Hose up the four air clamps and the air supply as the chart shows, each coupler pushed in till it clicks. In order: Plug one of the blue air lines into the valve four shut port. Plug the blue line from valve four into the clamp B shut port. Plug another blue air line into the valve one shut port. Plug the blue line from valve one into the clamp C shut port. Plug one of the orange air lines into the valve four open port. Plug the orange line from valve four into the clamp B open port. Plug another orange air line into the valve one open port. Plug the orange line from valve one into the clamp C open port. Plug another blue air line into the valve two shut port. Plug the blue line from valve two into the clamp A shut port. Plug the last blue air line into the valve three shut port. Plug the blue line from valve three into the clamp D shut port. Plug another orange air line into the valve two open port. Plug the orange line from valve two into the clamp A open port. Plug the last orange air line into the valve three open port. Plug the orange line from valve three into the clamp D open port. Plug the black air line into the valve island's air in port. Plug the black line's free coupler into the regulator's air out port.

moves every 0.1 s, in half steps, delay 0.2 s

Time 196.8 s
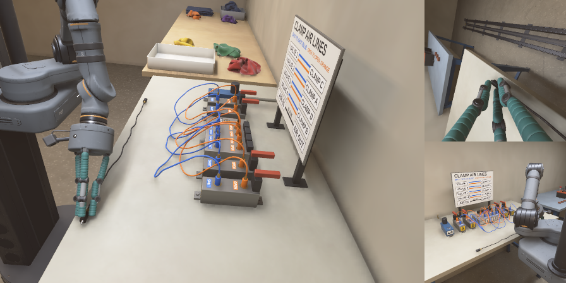C533 R436631363504571429412535531018e420526438

hold
R503486509
R506462515502502500500
R510434524509504497500
R512422528515506494500
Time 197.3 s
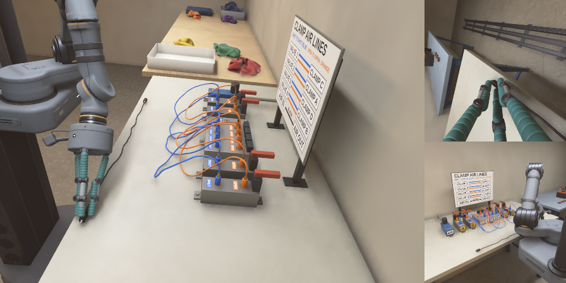C533 R436628364504571430412535531017e420522440

R512432524515508492500
R513450518513506494500
R512456514513506494500
R510456514513506494500
R510456514511506494500
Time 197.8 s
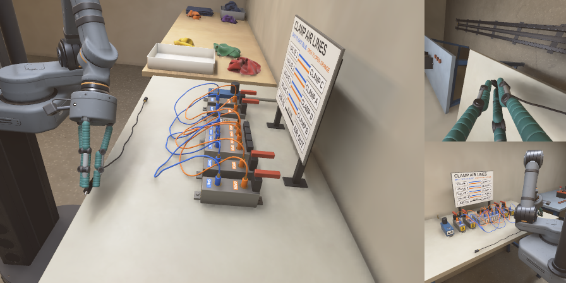C533 R439611371503578438416536540017e416507449

R515454521513506494500
R521450532517508493500
R526450539519508493500
R536450551524510492500
R553446570528514488500
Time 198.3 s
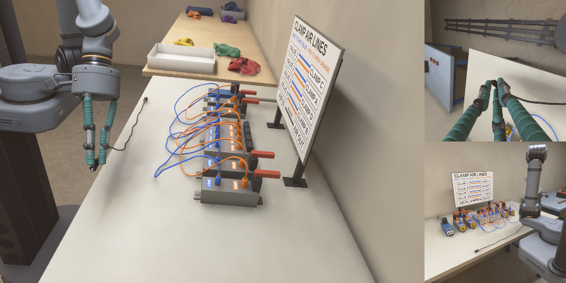C533 R443598377504585448421535551017e408504455

R569450586533516485500
R577462596535516486500
R581476599535516486500
R585484601535516484500
R584490603535516484500
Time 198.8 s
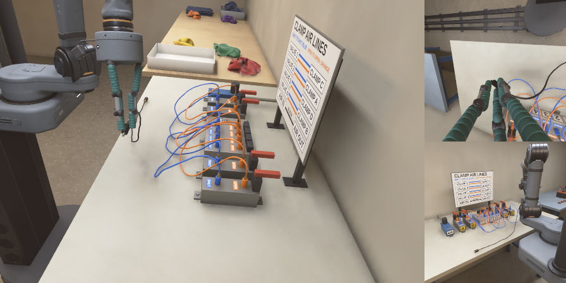C533 R460586398510596472433527569017e409504455

R584494603535516484500
R586498604535516484500
R587502602535516484500
R586504604535516484500
R585506601533516483500
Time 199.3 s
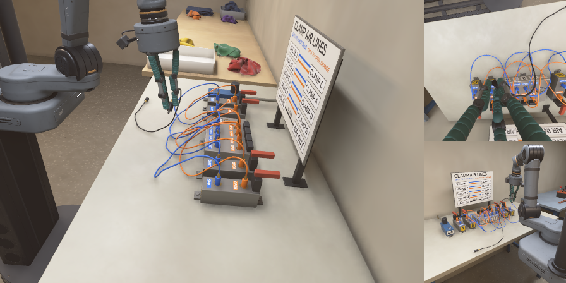C533 R483584425521598500448511585017e417505453

R585508601533516483500
R584510603535518484500
R585514601535518484500
R583520599533516483500
R576534594533516483500
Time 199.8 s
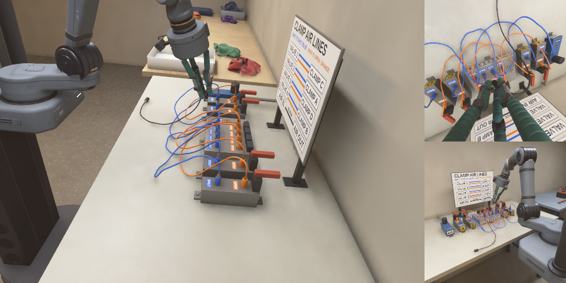C533 R507586452536590525462490592017e427508455

R559556575531516485500e538522514
R538574549529516487500e539528509
R514582523522512489500
R501576504513508492500
R496556497507506497500
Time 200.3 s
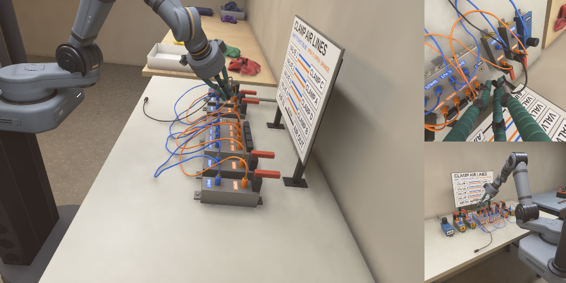C533 R523600472551574543471468590017e439515456

R496538499
R498522502
R500510500
R500504500
R500502500
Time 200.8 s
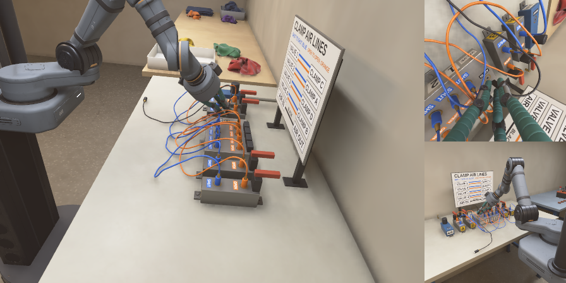C533 R523612471555571544473465590017e443518455

hold
hold
R502506500500500498500
R504514501502500498500
R502516500502500498500
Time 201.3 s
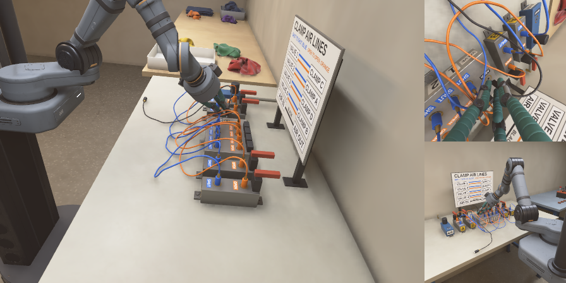C533 R523612471555571544473465590017e443519455

R502514500502500498500
R500512500
R500512500
R500510500
R498510502
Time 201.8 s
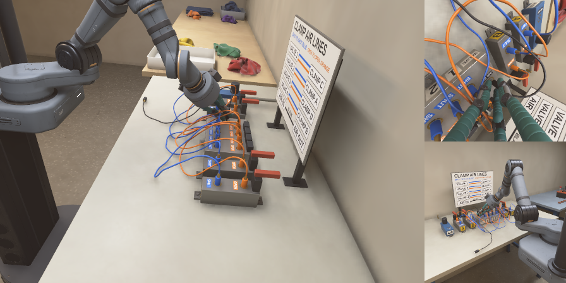C533 R524616471556569545473464589018e446522453

hold
hold
hold
R498506502490498512500
R498506502482498521500
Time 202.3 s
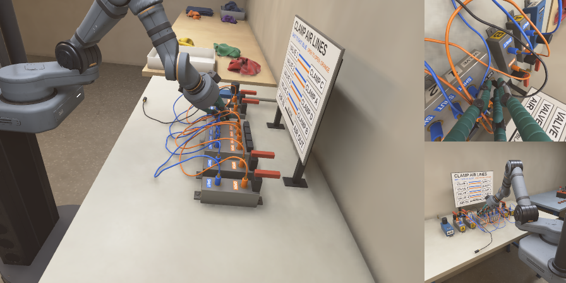C533 R524617471556569545473464589017e446522453

R498504502480500525500
R496504499480500525500
R498506500480500523500
R498510500482500521500
R498514500488500514500
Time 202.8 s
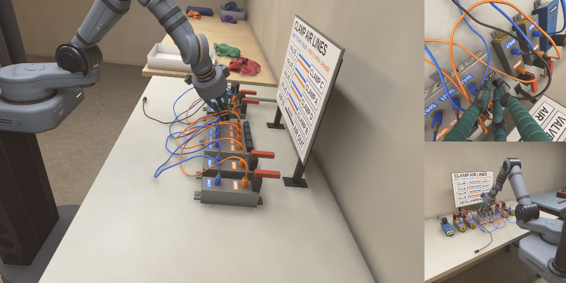C533 R524617472539586532479474594017e448519458

R496520497
R496524497
R496526497
hold
hold
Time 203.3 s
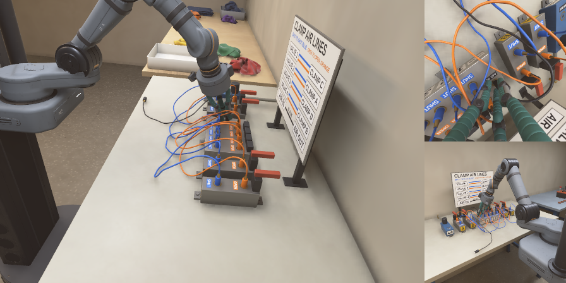C533 R524618472535589528480478595017e449520459

R498508500497500506504
R498498500
R498496500
hold
hold
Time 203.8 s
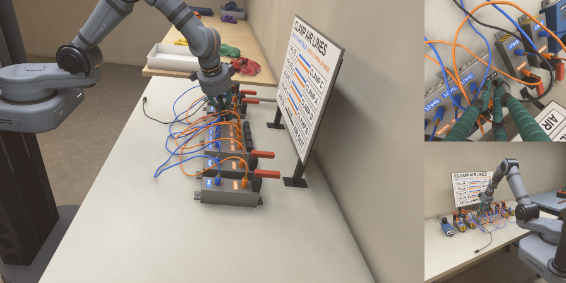C533 R523618472533590527481478596018e449520460

hold
hold
R498498500500500500510
R498500500
hold
R500500500
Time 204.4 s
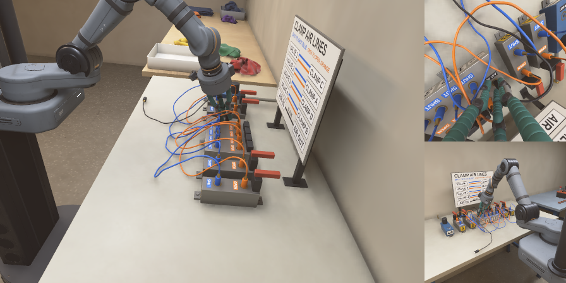C533 R523617472533590527481478596026e449520460

R500496500
R500490500
R497470495
R491448492502500502500
R481424491505500505500
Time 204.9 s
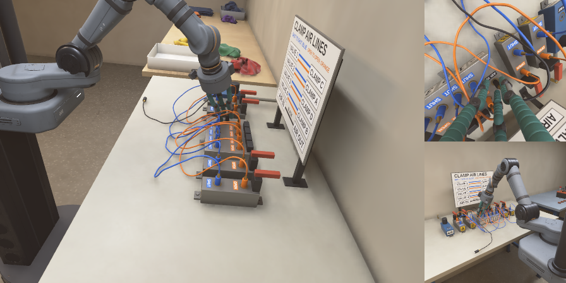C533 R523614472533590527481478596028e448519460

R466412494511498510500
R438420510514498512500
R410440530516498513500
R393464547518498515500
R385482556518498515500
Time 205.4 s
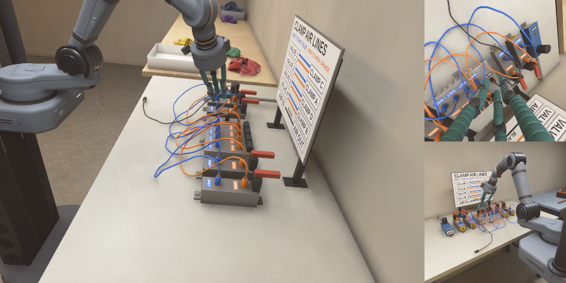C533 R509594473526590536482468593028e435510458

R387498558516496515500
R385504560517496517500
R385508560517498517500
R387512560515498517500
R387518560515496517500
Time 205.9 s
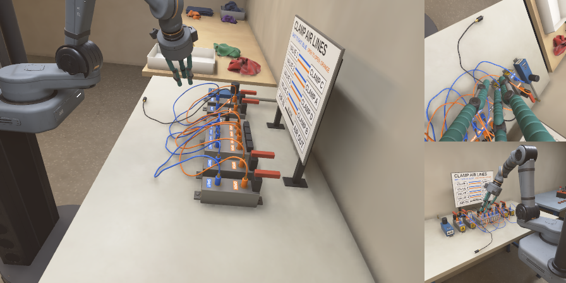C533 R479593489515585550485452586028e415505463

R387524560517496517500
R391534557517496517500e472498532
R397544556516496515500e495500542
R421558550514496514500e533506534
R448568534510496512500e564518515
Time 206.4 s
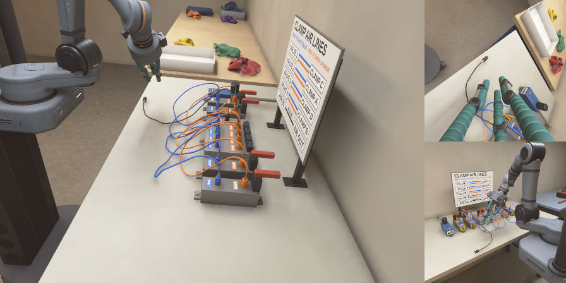C533 R450601505504577563491437577028e405504470

R467572525510498512500e573530498
R478570525509498510500e573542490
R490560525505498507500e553542497
R500546522e534534506
R506528515e517520509
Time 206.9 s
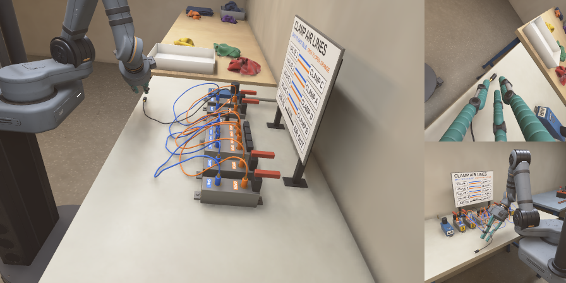C533 R441619513495570571495429570028e424513470

R503512507498502500500e503508507
Re493502505
hold
hold
hold
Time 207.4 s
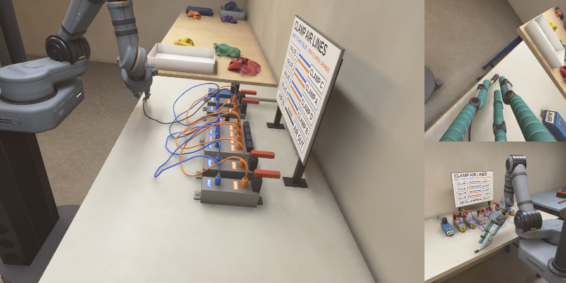C533 R442623515496571571496429570028e425516471

R499506518500502500500
R498514536500504500500e487514528
R497526542500506500500e489522531
R496532534500506500500e498524522
R499530516
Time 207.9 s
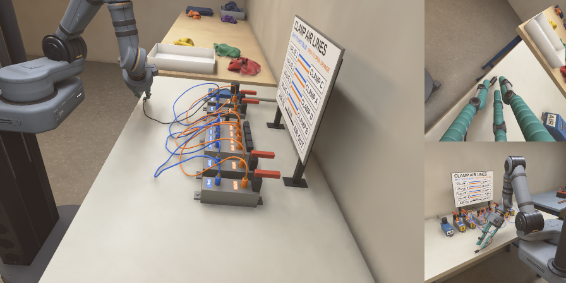C533 R442626522497570571498429570028e424519475

R502522502500502500472
R500512498
hold
R498502502
hold
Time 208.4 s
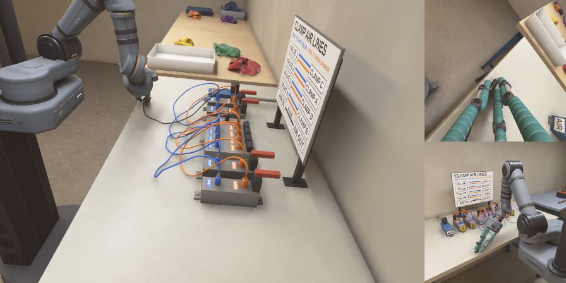C533 R442631523498570571499429570019e426523476

hold
hold
hold
hold
R504480499498500498500
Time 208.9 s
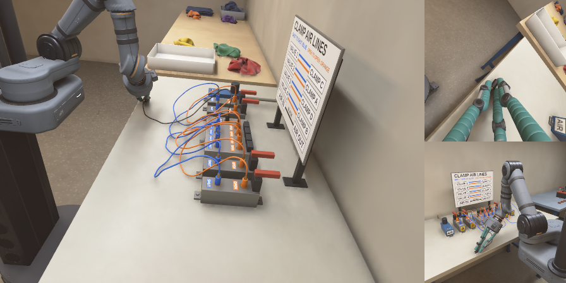C533 R442631524498570571499429570017e426523476

R507458495496498497500e457468515
R507442493489494494500e433456525
R509434493484490489500
R515420494476484484500
R521406493469478479500
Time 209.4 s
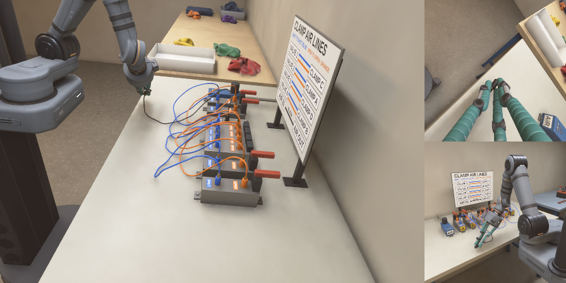C533 R443619522500576565493435576017e413514481

R531396495465476476500
R544394501462474473500
R567406511460474475500
R588422521460474473500
R606446532460474473500
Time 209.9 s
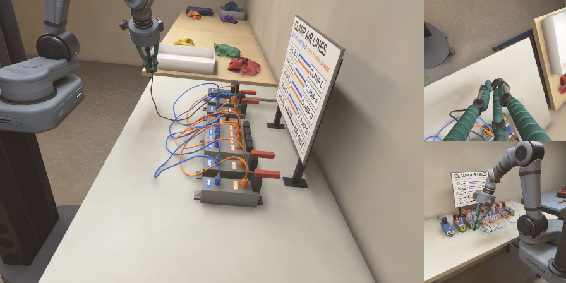C533 R453592522507593535463469588017e393505490

R615468539462474471500
R621484542461472469500
R622496545461472469500
R622504547461472469500
R622512547461472469500
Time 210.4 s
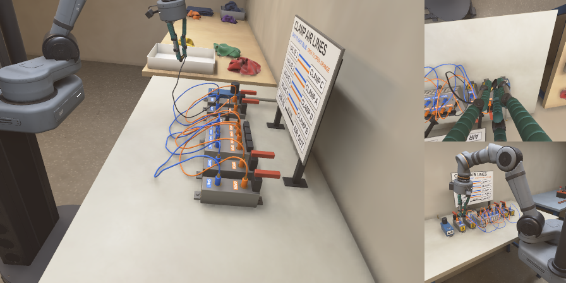C533 R483583531525597501441514579017e412513504

R620522544461472469500
R613534541461472469500
R586558533462474471500e524574565
R553580521466476474500
R522582512471478479500
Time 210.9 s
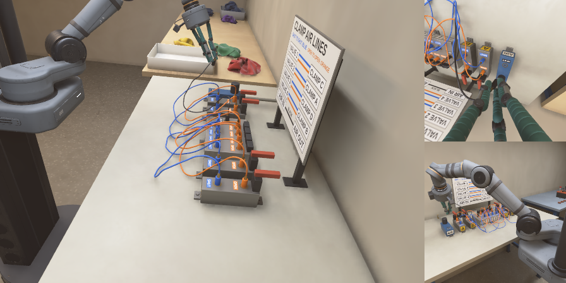C533 R512592541550583476434555551017e428532523

R503574507478482484500
R498562502487490492500
R498546500494496497500
R500530498498498500500
R500516500
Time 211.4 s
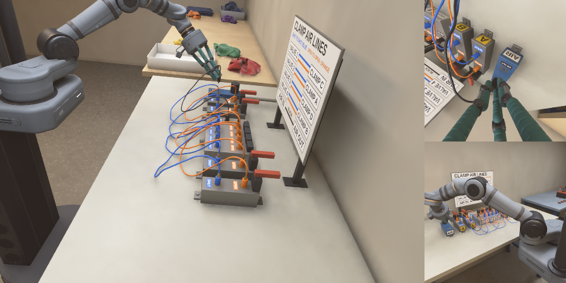C533 R515609542563571469437570532017e425540529

R498508500
hold
hold
hold
hold
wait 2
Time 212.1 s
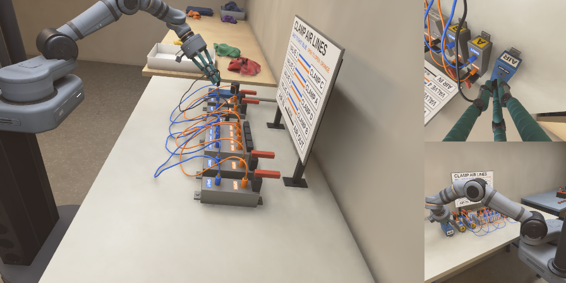C533 R515611542563571469436570531017e425540530

R500508500
R500516500
R500516500
R500514500
R498512500
R498512500
R500510500
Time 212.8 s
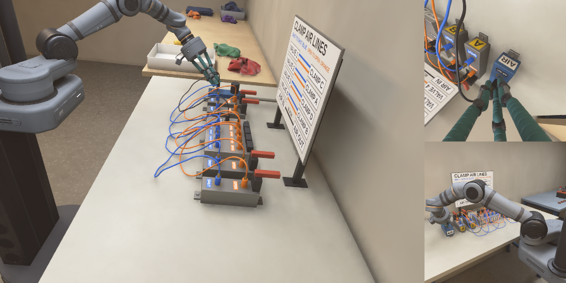C533 R515615542563571469437571531017e425542530

R500510500
R500510500
hold
hold
R500506500508500515500
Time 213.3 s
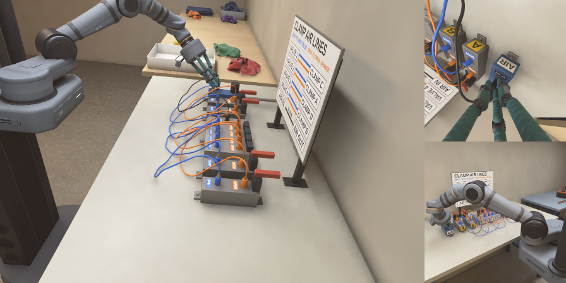C533 R515616542564570469437571531017e425543531

R500506498513500529500
R501508496516500535500
R498512498515500533500
R496520499509502522500
R494526501
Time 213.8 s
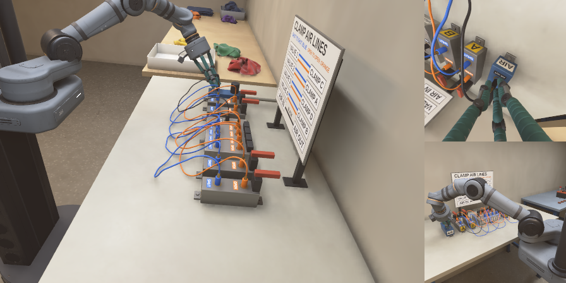C533 R516616542549584477425554537017e434540524

R492530501
R494532501
R496524497501500506500
hold
hold
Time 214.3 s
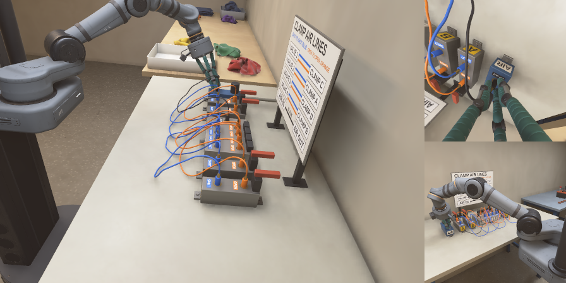C533 R515617542546586479423550539017e435541524

R498510500499502506505
R498498500
R498494500
hold
hold
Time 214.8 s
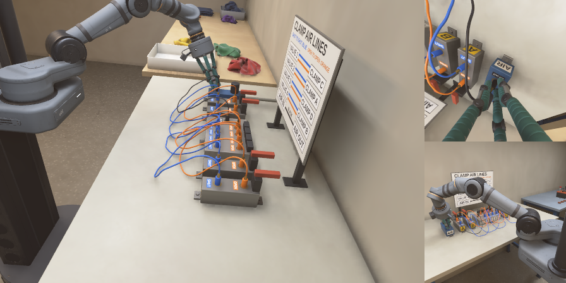C533 R515617542543588479421548539018e436541524

hold
hold
R498496500500500500510
R498498500
hold
R500500500
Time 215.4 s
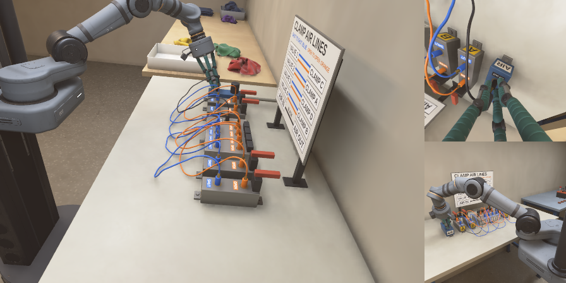C533 R515617542543588479421548539022e436541524

R500496498
R500488500500500498512
R496472501
R491454505
R485428506
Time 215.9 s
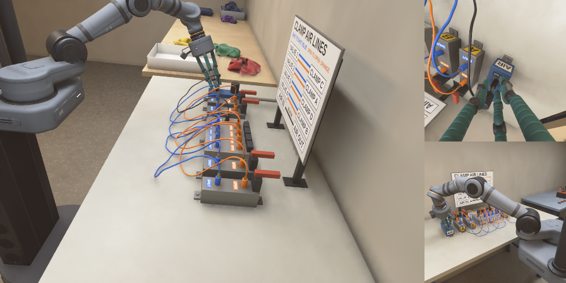C533 R515615542544588480422548539035e435539523

R480408509
R469392513
R458388519
R441398529
R425418534
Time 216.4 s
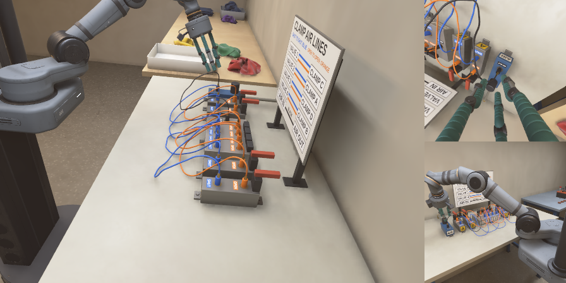C533 R509591545544588480422548539040e431531522

R423440536
R428456533
R443470525
R459480517
R478492509
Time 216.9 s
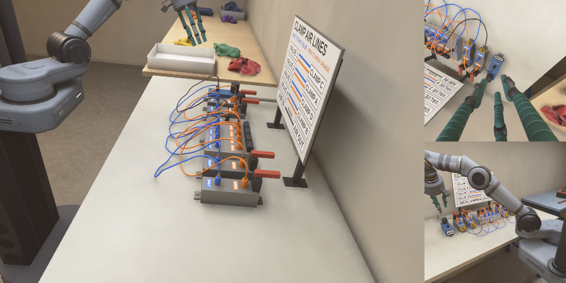C533 R490573555544588481421548539040e421528527

hold
R500502500
hold
R500500500498500500500
hold
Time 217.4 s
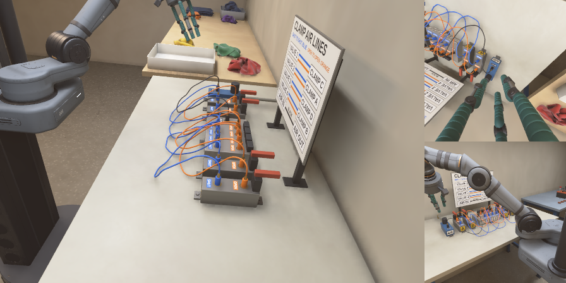C533 R486571556544588480421548539040e420528528

hold
hold
hold
hold
hold
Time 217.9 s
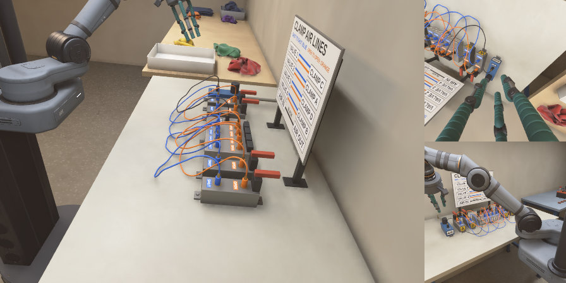C533 R486571556544588479421548539040e421529528

hold
hold
hold
hold
hold
